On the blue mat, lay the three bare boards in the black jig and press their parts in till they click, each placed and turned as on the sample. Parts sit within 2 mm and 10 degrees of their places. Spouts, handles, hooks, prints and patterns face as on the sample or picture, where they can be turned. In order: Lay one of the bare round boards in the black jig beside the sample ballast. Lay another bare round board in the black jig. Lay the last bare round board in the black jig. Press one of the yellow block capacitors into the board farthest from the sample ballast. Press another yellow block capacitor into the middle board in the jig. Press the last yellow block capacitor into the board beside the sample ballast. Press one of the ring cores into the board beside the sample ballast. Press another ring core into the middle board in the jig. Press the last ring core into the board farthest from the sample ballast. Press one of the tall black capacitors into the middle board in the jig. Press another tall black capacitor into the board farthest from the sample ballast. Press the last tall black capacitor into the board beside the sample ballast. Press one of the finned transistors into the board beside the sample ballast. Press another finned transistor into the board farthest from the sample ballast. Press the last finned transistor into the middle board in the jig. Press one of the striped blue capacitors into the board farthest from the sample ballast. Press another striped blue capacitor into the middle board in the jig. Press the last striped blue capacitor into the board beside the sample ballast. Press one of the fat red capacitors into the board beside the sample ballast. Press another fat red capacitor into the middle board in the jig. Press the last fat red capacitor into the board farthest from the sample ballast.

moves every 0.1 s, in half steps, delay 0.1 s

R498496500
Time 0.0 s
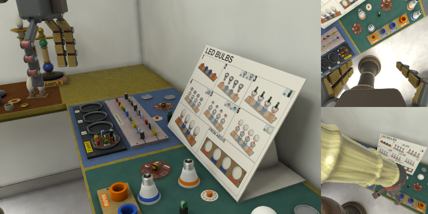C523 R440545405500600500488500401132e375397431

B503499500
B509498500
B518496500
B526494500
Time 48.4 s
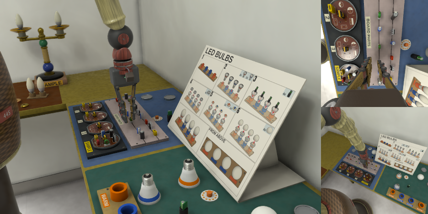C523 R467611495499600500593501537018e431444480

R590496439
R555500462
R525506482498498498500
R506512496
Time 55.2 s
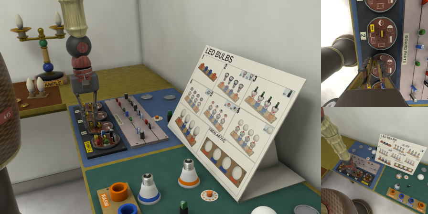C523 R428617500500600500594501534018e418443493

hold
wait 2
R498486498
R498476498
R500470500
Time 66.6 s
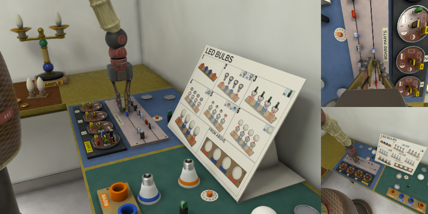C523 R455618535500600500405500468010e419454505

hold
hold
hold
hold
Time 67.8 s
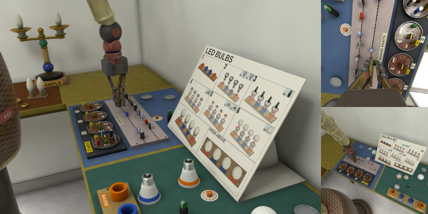C523 R450612531500600500419500442007e416447504

R434498453498390500500
R432496453500388500500
R434496455500390502500
R441498459498396502500
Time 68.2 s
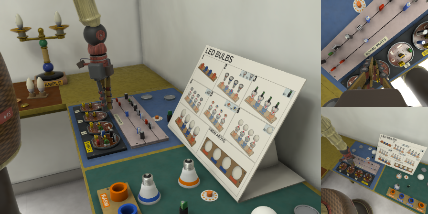C523 R437612522500600500482500402007e413443502

R453498468498418500500
R468498478500444500500
R483498487500472500500
R494500494500488500500
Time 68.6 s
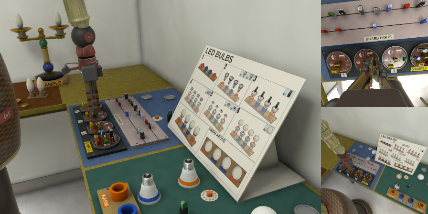C523 R429612516500600500532500405007e410440500

R498506498
R498510498
R498508498
hold
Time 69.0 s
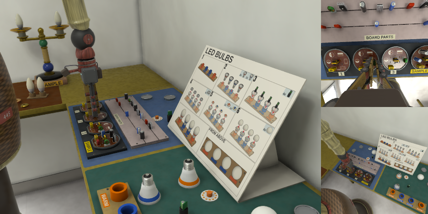C523 R429614516500600500535500406007e410442501

hold
R498496498
hold
R498500498
R498504500
R500508500
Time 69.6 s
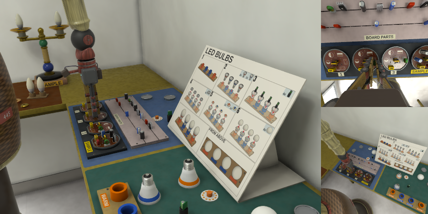C523 R429614516500600500535500406007e411442501

R500506500
R498506498
R496508496
R496510496
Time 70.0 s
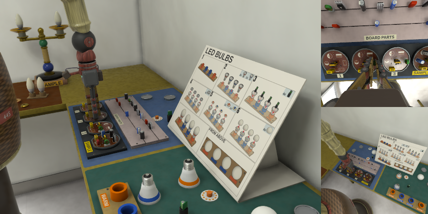C523 R429616516500600500535500406007e411444501

R498508498
R498508498
hold
hold
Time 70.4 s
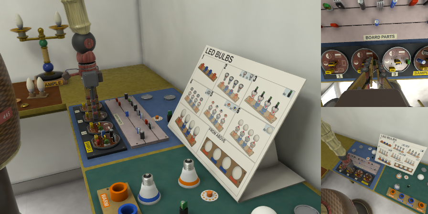C523 R429617516500600500535500406007e412445502

R498502498500498500510
R498498498500498500506
R498496498
hold
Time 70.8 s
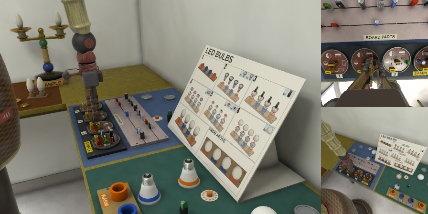C523 R429617516499600500535500406007e412445502

hold
hold
hold
hold
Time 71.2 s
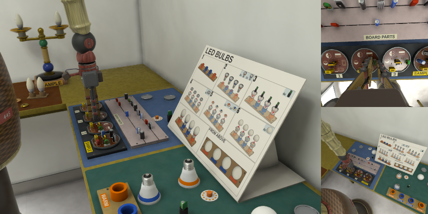C523 R429617516500600500535500406013e412445502

hold
R498486498
R498476498
R500466500
R500468502500496500504
R511478517500482500500
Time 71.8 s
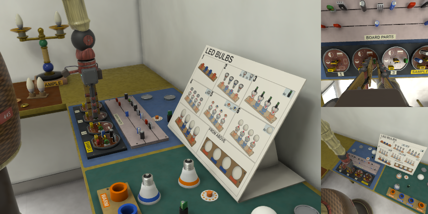C523 R429613516500600500535500406013e410442501

R523490536500462500500
R543496567500432500500
R559496590500408500500
R568496605500394498500
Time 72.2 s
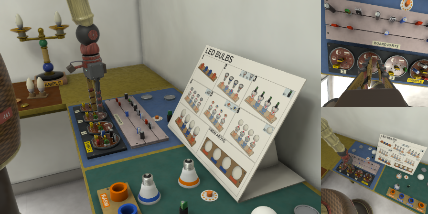C523 R434611523500600500558500419017e410441503

R571496607500388498500
R568496605502386500500
R568494603502390500500
R557494586502408500500
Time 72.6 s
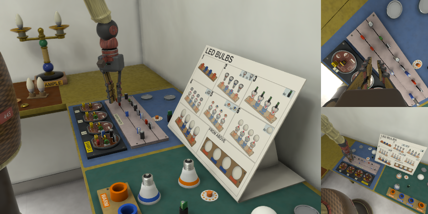C523 R448611545500600499598500481017e412449511

R543496565502430498500
R523500536502458498500
R509502515502482498500
R500508502
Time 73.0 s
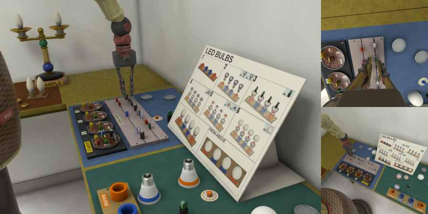C523 R458611559499600499595501532017e414456516

R498512498
R498510498
R498502498
hold
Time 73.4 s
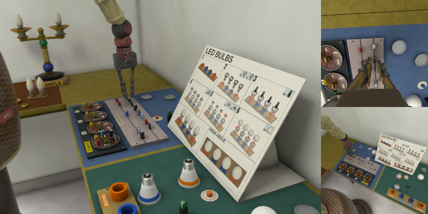C523 R458614560500600500594500534017e415458516

R496496498500498500500
hold
R498496498
hold
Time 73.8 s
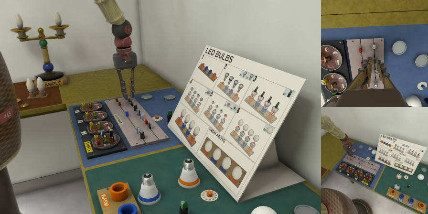C523 R458614560500600500594500535017e415458517

R498500498500498500500
R498508498500492500500
R498516498500490500500
R498518498
R500512498502498498483
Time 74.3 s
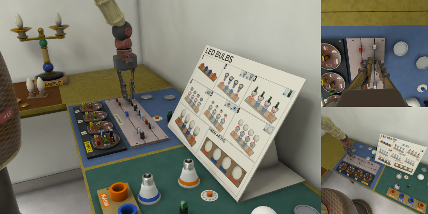C523 R458616560500600499592501539017e415460517

R498506498
hold
R498498498500500500500
hold
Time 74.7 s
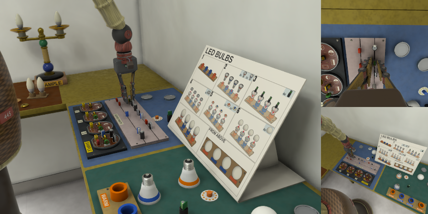C523 R458618560500600500592500539017e415462517

hold
hold
hold
hold
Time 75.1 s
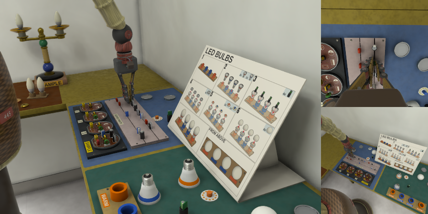C523 R458619560500600500592500539008e416462517

R496486498
R496474498
R494462496500504500500
R487458493500512500500
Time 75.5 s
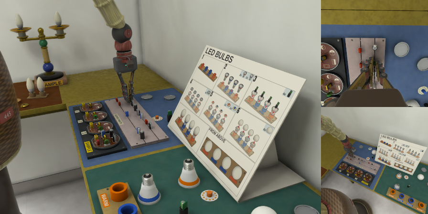C523 R458617560500600500592500539007e415460517

R469470484500534500500
R448486476500560500500
R425496464500586502500
R412496457500604502500
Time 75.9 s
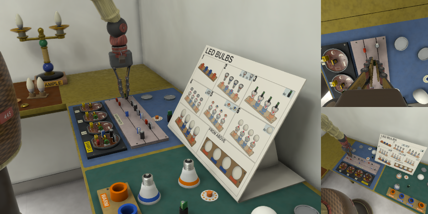C523 R453611557501600500598499518007e412453516

R406496453500612502500
R404498453500614502500
R406498455500612502500
R413498459500604502500
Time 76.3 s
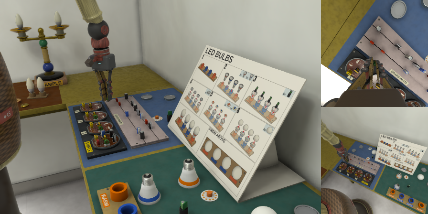C523 R435611549500600500584500446007e405446515

R431498467500582502500
R452498476500558502500
R475498488498532500500
R492500495
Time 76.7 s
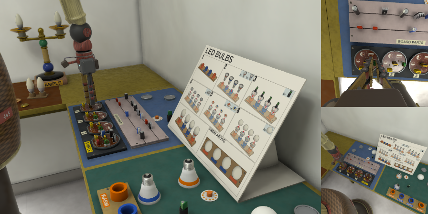C523 R421612542500600500540500408007e399443515

R498506498500502500500
R498510498
R498508498
hold
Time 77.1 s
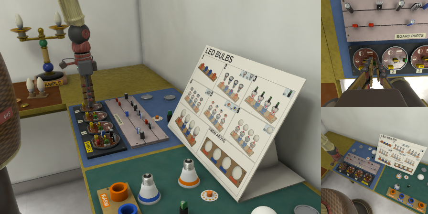C523 R420613541500600500535500406007e399444516

hold
hold
R500500498500502500500
R500506500
R500508500
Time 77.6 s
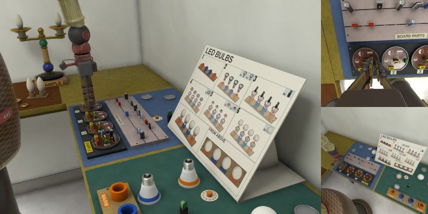C523 R420614541500600500535500406007e399445516

R498506500
R498506498
R498508496
R498510496
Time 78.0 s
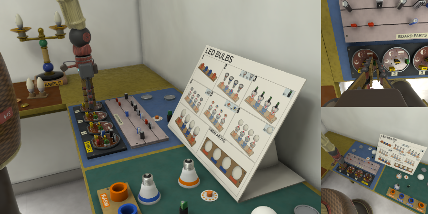C523 R420616542500600500534500406007e400446517

R498508498
R498508498
hold
hold
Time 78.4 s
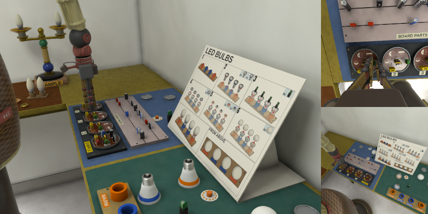C523 R420617542500600500534500406007e400447517

R498502498502500500510
R498498498502500500506
R498496498
hold
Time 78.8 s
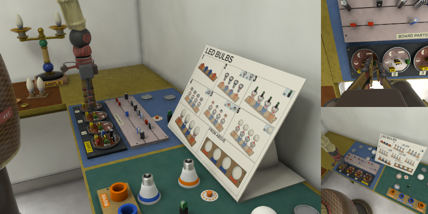C523 R420617542500600500534500406007e400447517

hold
hold
hold
hold
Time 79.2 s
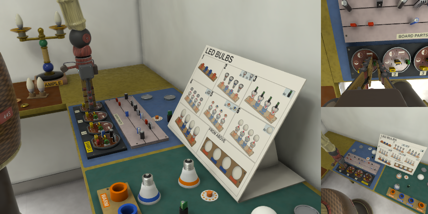C523 R420617542500600500534500406013e400447517

hold
R498484498
R498472498
R500466498500502500500
R506470498500508500510
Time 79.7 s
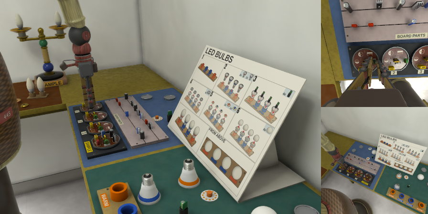C523 R420614542500600500534500406013e400445516

R524480496500526500500
R546490494500550500500
R574496492500582500500
R594498491500604500500
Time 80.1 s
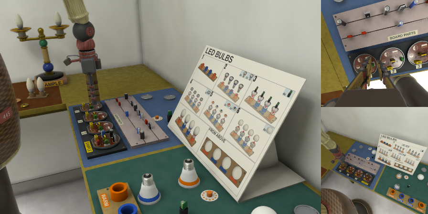C523 R426611541500600500510500401023e402442513

R605496488500616500500
R607496488500620500500
R605496488500622498500
R603496488500618498500
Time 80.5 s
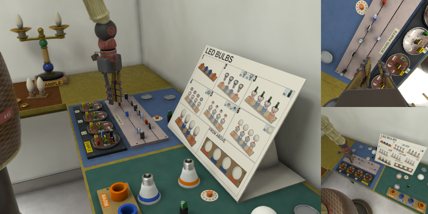C523 R448611539499600500435500424023e412446508

R591494489500604498500
R573494490500584498500
R544496495500552498500
R518498497500526498500
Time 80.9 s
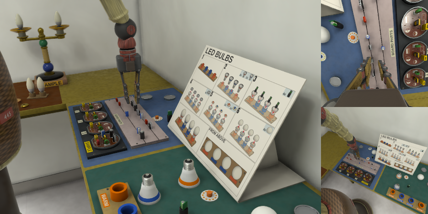C523 R465611537499600500402499481023e421451504

R504502500
R498506498
hold
R498500498
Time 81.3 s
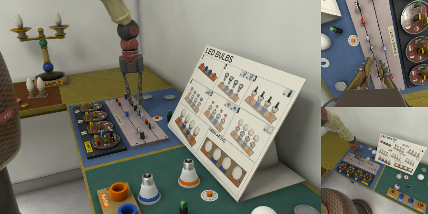C523 R467612537500600500401500488023e422453504

hold
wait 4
R496496498
hold
hold
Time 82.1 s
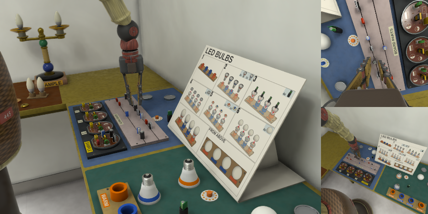C523 R467612537500600500401500488023e422453504

hold
R498502498
R498510498
R498516498
R498514500500500500477
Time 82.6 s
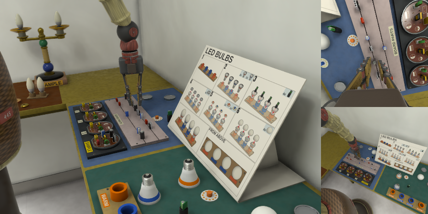C523 R467613537500600500401500488023e422454504

R498508498
R498504498
hold
hold
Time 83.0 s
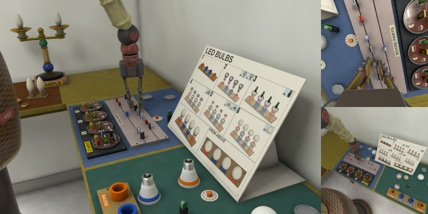C523 R467616537500600500401500488023e423456505

hold
hold
hold
hold
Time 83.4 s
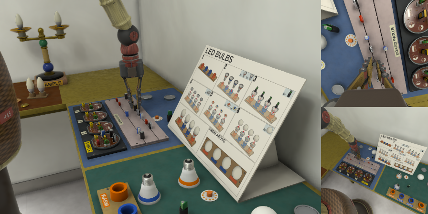C523 R467616537500600500401500488014e423456505

R498484498
R496472498
R490466497
R475472494
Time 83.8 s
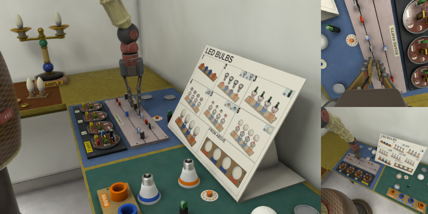C523 R467614537500600500401500488013e422454504

R443482486
R408492481
R376498474500498500500
R367496472
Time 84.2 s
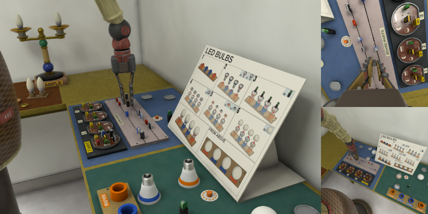C523 R457611535500600500401500488013e417448504

R384496475
R414498481
R453498488
R481498493
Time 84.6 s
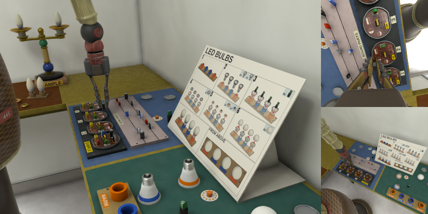C523 R434611531501600500401501487013e408442507

R496500498
R498502498
hold
hold
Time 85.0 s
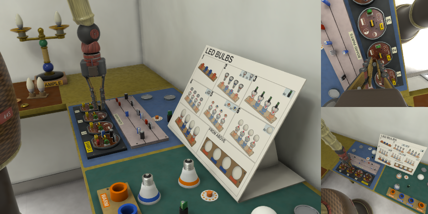C523 R431612530500600500401500487013e407442507

R498496498
hold
hold
hold
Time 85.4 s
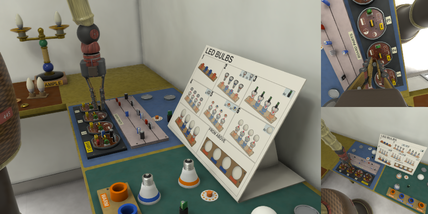C523 R431612530500600500401500487013e407442507

R498502500500496500500
R498506500
R496508498500496500500
R498508498
R498508498
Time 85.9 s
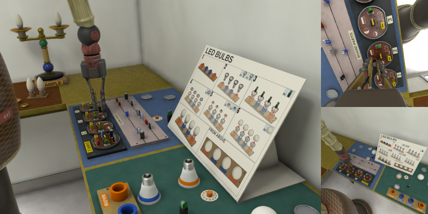C523 R431613530500600500401500485013e408444507

R498508498
R498506498
R498508498
hold
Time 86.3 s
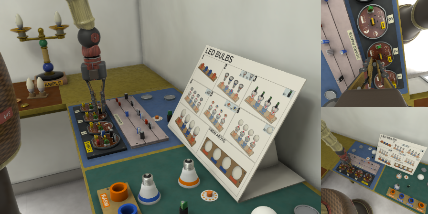C523 R431615530500600500401500484013e408445508

hold
R498502498500500500510
R498496498500500500506
hold
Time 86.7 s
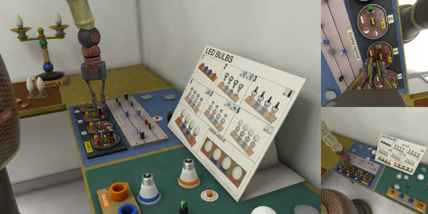C523 R431615530500600500401500484013e408445508

hold
hold
hold
hold
